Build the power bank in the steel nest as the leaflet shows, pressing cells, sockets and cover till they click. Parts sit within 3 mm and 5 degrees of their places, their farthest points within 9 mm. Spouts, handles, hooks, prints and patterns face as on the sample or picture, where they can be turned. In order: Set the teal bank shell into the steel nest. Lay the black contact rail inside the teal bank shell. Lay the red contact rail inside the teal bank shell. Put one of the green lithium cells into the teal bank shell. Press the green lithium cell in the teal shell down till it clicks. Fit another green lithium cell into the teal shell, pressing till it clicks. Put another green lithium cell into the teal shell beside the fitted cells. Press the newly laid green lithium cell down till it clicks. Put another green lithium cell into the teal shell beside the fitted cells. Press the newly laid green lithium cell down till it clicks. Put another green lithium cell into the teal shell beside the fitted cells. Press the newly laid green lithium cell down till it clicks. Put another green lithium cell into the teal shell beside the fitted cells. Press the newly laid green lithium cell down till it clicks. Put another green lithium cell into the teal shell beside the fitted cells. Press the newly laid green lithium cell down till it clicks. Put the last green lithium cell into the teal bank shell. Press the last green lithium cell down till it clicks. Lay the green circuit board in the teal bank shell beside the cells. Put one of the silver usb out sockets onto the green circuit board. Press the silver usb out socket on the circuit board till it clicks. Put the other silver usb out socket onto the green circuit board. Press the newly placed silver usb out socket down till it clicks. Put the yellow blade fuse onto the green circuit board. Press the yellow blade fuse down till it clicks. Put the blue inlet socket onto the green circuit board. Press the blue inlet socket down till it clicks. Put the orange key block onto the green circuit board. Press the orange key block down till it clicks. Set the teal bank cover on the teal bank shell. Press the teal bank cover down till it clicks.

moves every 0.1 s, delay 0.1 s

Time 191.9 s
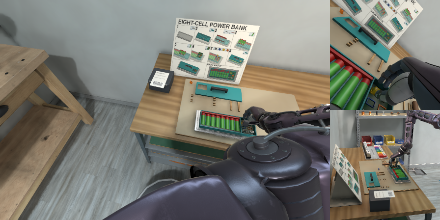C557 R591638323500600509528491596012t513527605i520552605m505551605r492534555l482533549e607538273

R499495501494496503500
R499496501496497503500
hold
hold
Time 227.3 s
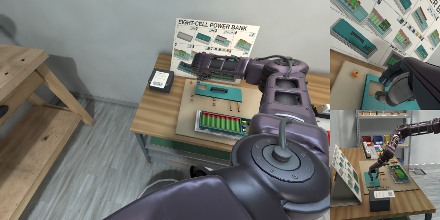C557 R545635384500600499562501579016t513525605i520554605m505554605r492534555l482533550e574568317

R485517523501505500500
R493519510
R500514501
hold
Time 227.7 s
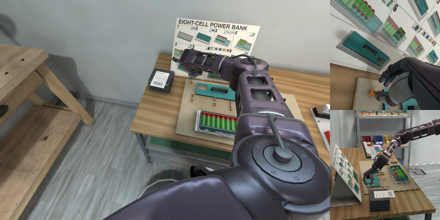C557 R538641394500600499567501574016t513525605i520554605m505554605r492534555l482533550e559573323

R501501498
hold
hold
hold
hold
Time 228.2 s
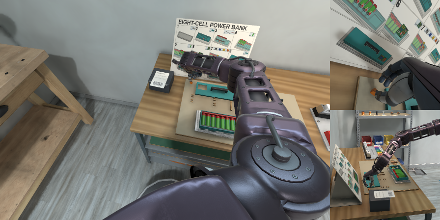C557 R538643394500600499567501574016t513525605i520554605m505554605r492534555l482533550e558574323

hold
R500499498
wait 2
R500499499
hold
R500500499
R500505498500499500500
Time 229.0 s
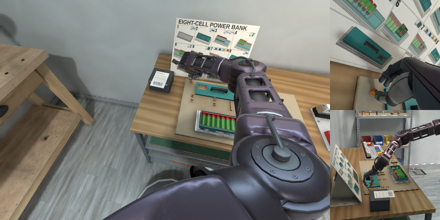C557 R539643394500600500567501574016t513525605i520554605m505554605r492534555l482533550e559574323

R500510498501498499500
R499512498
R499510499
hold
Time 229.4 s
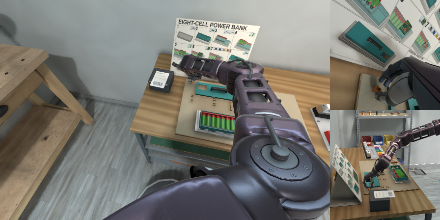C557 R539647393501600500566500575016t513525605i520554605m505554605r492534555l482533550e558576322

R500501499
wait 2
Rt500502500i500498500m500498500
Rt500505500i500496500m500496500
Ri500496500m500496500
Rt500505500i500495500m500495500
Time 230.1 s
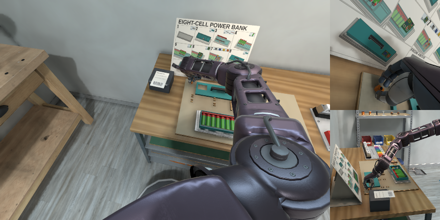C557 R539648393501600500566499575013t513527605i520552605m505552605r492534555l482533550e557576322

Rt500505500i500495500m500495500
Rt500505500i500495500m500495500
Rt500503499i499499500m500499500
Rt501508497i499498499m500498498r500500499l501500499
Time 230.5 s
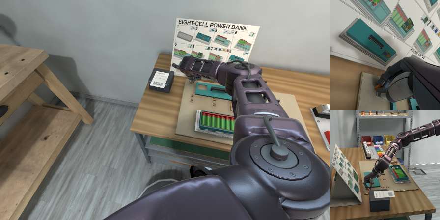C557 R539647393501600500566499575005t513530605i521548606m506548606r492534555l482533550e557576322

Rt501512495i499496498m499496497r500500497l501500498
Rt501511496i499495498
Ri499493498m499494498l500500498
Rr500500498l500500498
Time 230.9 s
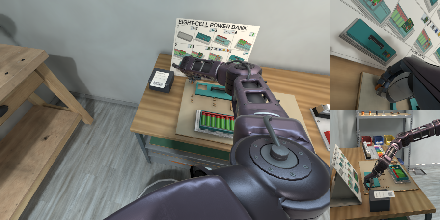C557 R539648393501600500566499575004t513532604i520548606m505548605r492534553l482533548e557576322

Rr500500498
R500492499
R500484499t501511497r500500498l500501498
R504473493500499500500
